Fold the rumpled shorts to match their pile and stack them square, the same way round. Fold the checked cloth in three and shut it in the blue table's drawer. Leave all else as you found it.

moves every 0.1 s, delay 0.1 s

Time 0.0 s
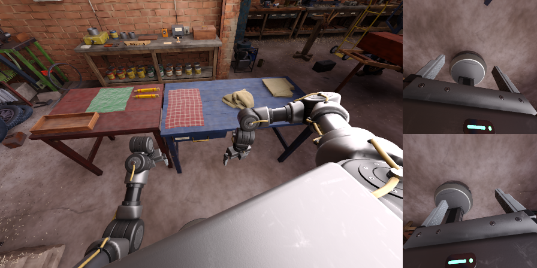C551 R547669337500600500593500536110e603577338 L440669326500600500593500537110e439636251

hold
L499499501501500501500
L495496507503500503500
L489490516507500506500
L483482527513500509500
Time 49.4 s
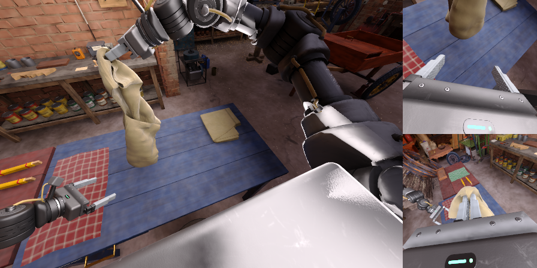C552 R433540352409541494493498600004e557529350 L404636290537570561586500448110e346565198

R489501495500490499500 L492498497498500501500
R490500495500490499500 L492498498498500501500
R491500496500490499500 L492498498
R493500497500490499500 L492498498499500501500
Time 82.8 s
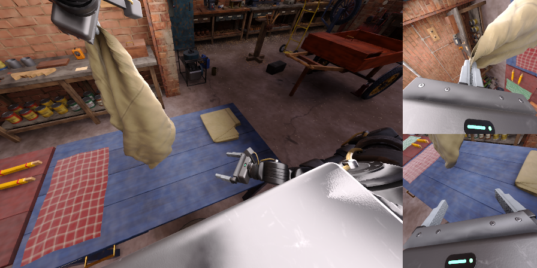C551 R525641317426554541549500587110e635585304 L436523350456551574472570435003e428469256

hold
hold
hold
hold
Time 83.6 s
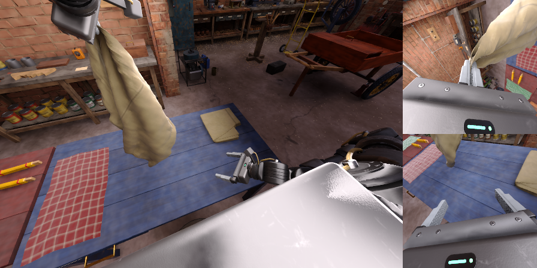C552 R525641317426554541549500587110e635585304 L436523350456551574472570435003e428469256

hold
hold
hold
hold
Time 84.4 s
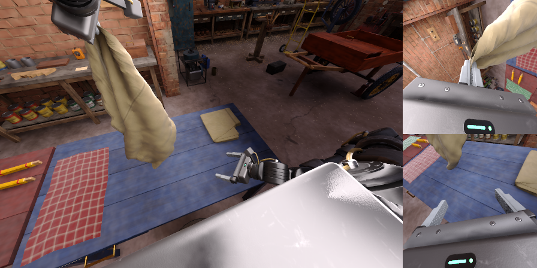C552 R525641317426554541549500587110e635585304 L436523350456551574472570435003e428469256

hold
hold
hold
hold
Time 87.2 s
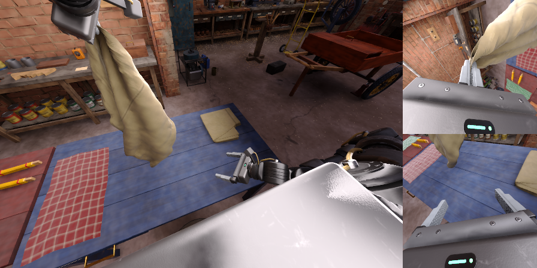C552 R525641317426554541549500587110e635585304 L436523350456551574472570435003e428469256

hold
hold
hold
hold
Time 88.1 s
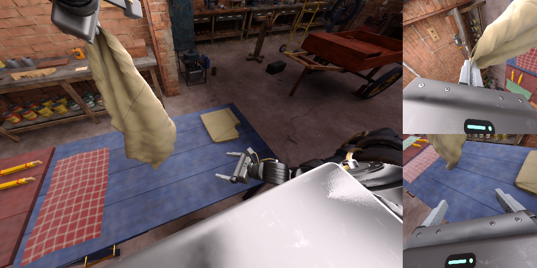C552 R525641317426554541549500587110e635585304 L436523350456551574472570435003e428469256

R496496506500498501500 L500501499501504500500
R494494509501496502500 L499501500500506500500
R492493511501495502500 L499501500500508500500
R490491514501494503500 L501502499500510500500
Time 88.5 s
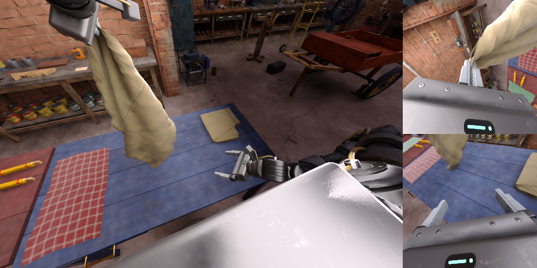C551 R523639320424552539546500589110e635582306 L436523350461550577467571437003e422469255

R490491516500494503500 L501503498500512500500
R490490516500493503500 L501502498500512500500
R489490516501493503500 L501502499500512500500
R489490516501493503500 L501502499500512500500
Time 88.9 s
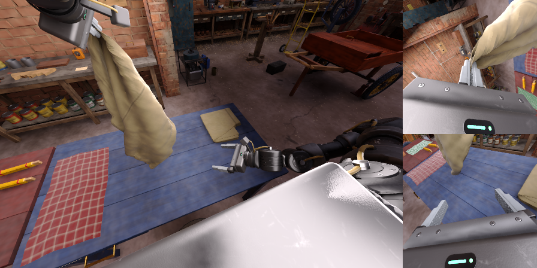C551 R519635327418548532537502593110e634577310 L436524350474551582457570443003e412470252

R489491516501494503500 L501502499500512499500
R490490516501494503500 L501502498500512499500
R489490516501493503500 L501502498501512500500
R490490516501493503500 L501502498501511500500e477508492
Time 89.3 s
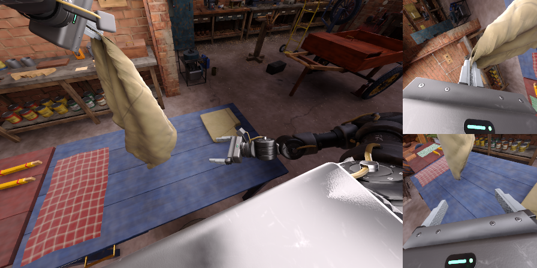C552 R514631334414544525529502596110e632575314 L437526349489551585449571451003e400474250

R490490516501493504500 L501502498500511500500
R490490516500494504500 L502502498500512500500
R490490516500494503500 L502502498500512500500
R489490516501494503500 L501502498501512500500
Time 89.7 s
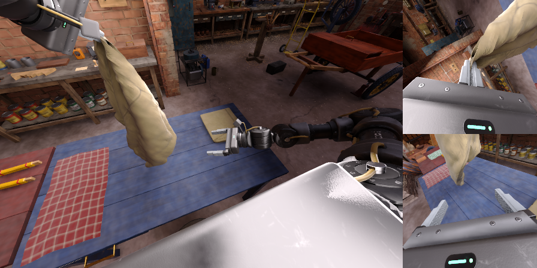C551 R510627341409539515518502598110e629575318 L437527349504551586440570461003e390478247

R489490516501493503500 L500502497501512500500
R490491516501493503500 L501502497500512499500
R490490517501494503500 L502502497500512499500
R490490516501494503500 L502502498500512500500
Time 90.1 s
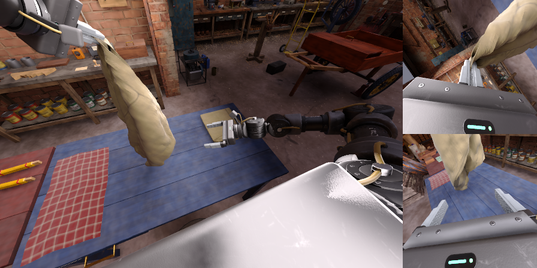C551 R505622348406535507508502600110e625575322 L438528348519550584435571472003e381485246

R490490516501493503500 L501502498500512500500
R490491516501493504500 L501501497500512500500
R490491516501494503500e487498512 L501502497501511500500e486511496
R491491514501494503500e487497512 L501502497501511500500
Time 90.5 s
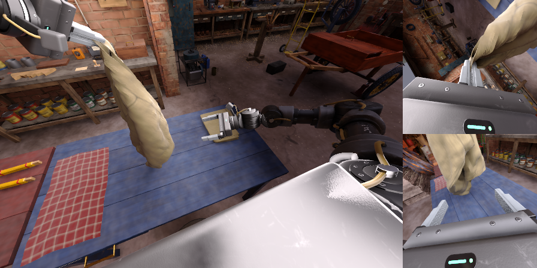C552 R502619354405530499499501600110e620575327 L438529347531551580431570482003e374490244

R492491513501495503500 L501502497500510499500
R494494510500496502500 L500501497500508499500
R496495508500497501500 L501500498500505500500
L501500498500503500500
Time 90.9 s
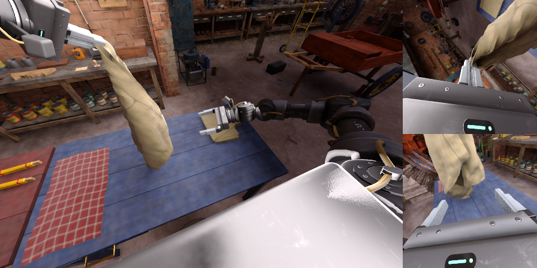C552 R498616359404527493492500600110e616575331 L438530346541550576430571491003e371494244

hold
hold
hold
hold
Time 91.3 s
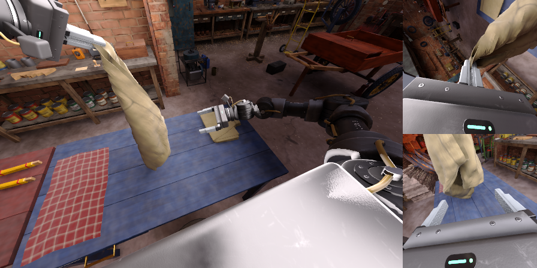C551 R498616360404527492491500600110e615575331 L438530346543551575430571492003e371495244

hold
hold
hold
hold
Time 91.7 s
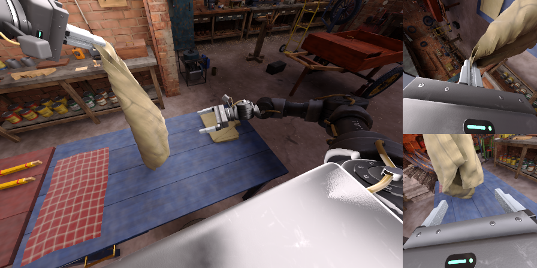C551 R498616360404527492492500600110e616575331 L438530346543551575430571492003e371495244

hold
hold
hold
hold
hold
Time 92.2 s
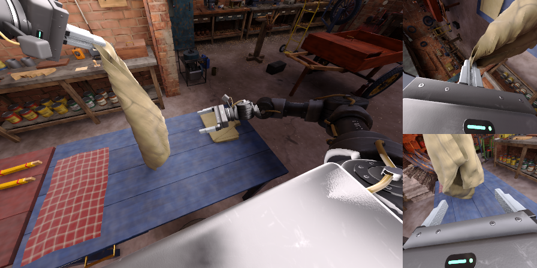C552 R498616360404527492492500600110e616575331 L438530346543551575430571492003e371495244

hold
hold
hold
hold
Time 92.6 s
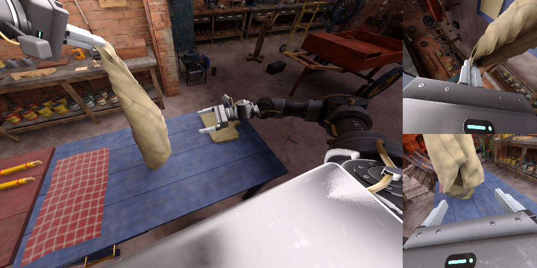C551 R498616360404527492492500600110e616575331 L438530346543551575430571492003e371495244

hold
hold
hold
hold
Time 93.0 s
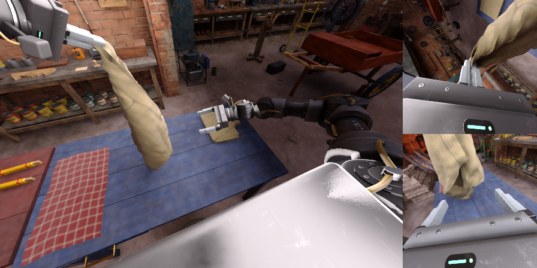C552 R498616360404527492492500600110e616575331 L438530346543551575430571492003e371495244

hold
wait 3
L500499500501502500500
L501500501501504500500
L501501501500506500500
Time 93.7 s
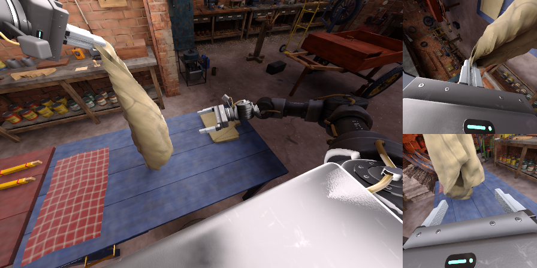C551 R498616360404527492492500600110e615575331 L438530346544550574430571494003e370495244

L501501502500507500500
L502501502500509500500
L502501502500510500500
L502501502500511499500
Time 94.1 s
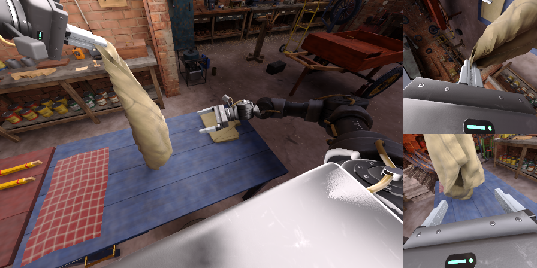C552 R498616360404527492492500600110e616575331 L439531347552551569429570501003e369498246

L502502502501511499500
L502502501501511500500
L502501501500510500500
L502501502500510500500
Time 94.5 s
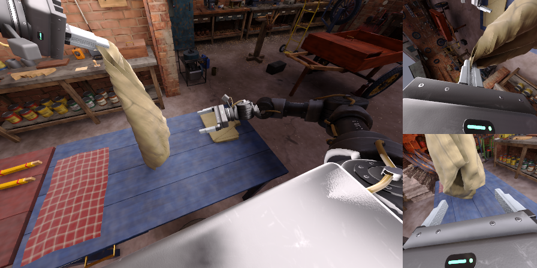C552 R498616360404527492492500600110e616574331 L440532348562550560430571513003e368502249

L502502502500510499500
L502502501500511499500
L501501501500511500500
L501501502500510500500e505501509
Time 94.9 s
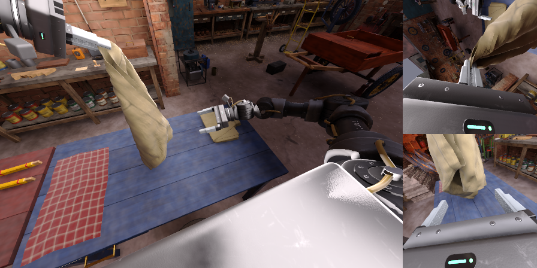C552 R498616360404527492492500600110e616574331 L441533349572550548434571524003e368504253

L502501501500510500500
L502501501501510500500
L501501501501511500500
L501502502500511499500
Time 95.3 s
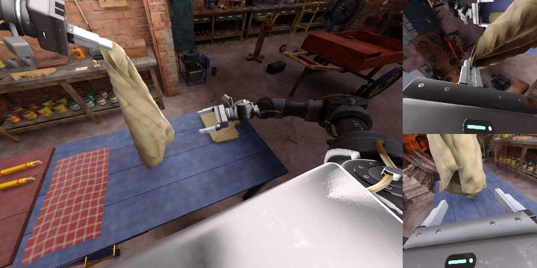C551 R498616360404527492492500600110e615574331 L441534350578551537438570534003e370505257

L501502502500510499500
L501502501500510500500
L501501501500510500500
L501501501500510500500
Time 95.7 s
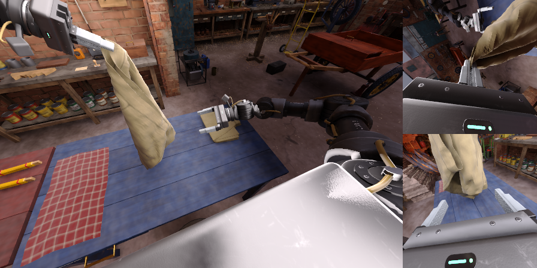C552 R498616360404527492492500600110e616574331 L442535350582550527443571542003e374507263

L501501501500511500500
L501501501500511499500
L501502501500510499500
L500502501500510500500
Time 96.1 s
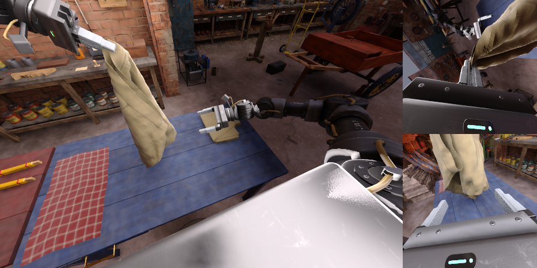C552 R498616360404527492492500600110e616574331 L442536351586550512451571551003e378509269

L500501501500510500500
L501501501500511500500
L501502501500511500500
L500501501500510500500
